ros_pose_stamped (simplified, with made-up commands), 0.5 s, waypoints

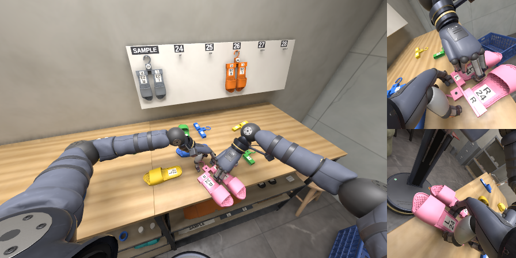R 466 0 18, 3 8 -100, -84 54 1, 41, tips 15 18 124, 23 75 125, 6 74 125, -10 43 56, -22 42 51. L 484 89 17, -18 -21 -96, -75 66 0, 60, tips 15 -10 124, 23 -84 125, 7 -84 125, -10 -40 66, -21 -39 60. Base. Head 19 40. Camera 131 28 542, 73 25 -64, 32 -95 0
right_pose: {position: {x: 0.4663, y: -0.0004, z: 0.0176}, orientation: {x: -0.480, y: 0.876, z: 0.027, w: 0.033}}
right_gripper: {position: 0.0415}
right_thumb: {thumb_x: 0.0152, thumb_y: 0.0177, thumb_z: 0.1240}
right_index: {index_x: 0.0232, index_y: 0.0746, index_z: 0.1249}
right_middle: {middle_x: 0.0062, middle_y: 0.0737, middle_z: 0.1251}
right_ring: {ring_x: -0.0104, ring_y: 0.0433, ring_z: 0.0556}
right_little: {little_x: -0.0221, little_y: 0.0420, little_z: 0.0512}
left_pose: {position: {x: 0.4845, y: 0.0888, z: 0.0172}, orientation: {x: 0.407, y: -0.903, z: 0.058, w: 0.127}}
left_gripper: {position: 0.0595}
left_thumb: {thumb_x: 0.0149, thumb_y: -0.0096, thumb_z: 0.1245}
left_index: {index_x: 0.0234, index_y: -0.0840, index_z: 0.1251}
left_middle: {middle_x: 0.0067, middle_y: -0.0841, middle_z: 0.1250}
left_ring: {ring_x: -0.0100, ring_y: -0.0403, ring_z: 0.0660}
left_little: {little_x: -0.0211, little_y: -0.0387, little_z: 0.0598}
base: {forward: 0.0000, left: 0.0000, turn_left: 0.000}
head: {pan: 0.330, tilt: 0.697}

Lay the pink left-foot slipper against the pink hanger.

right_pose: {position: {x: 0.4751, y: 0.0140, z: 0.0173}, orientation: {x: -0.480, y: 0.876, z: 0.027, w: 0.034}}
right_gripper: {position: 0.0299}
right_thumb: {thumb_x: 0.0160, thumb_y: 0.0301, thumb_z: 0.1221}
right_index: {index_x: 0.0226, index_y: 0.0684, index_z: 0.1239}
right_middle: {middle_x: 0.0061, middle_y: 0.0676, middle_z: 0.1236}
right_ring: {ring_x: -0.0102, ring_y: 0.0428, ring_z: 0.0557}
right_little: {little_x: -0.0214, little_y: 0.0412, little_z: 0.0515}
left_pose: {position: {x: 0.4841, y: 0.0887, z: 0.0165}, orientation: {x: 0.407, y: -0.903, z: 0.056, w: 0.125}}
left_gripper: {position: 0.0594}
left_thumb: {thumb_x: 0.0149, thumb_y: -0.0097, thumb_z: 0.1244}
left_index: {index_x: 0.0234, index_y: -0.0838, index_z: 0.1251}
left_middle: {middle_x: 0.0057, middle_y: -0.0841, middle_z: 0.1250}
left_ring: {ring_x: -0.0101, ring_y: -0.0400, ring_z: 0.0653}
left_little: {little_x: -0.0208, little_y: -0.0386, little_z: 0.0599}
head: {pan: 0.332, tilt: 0.697}
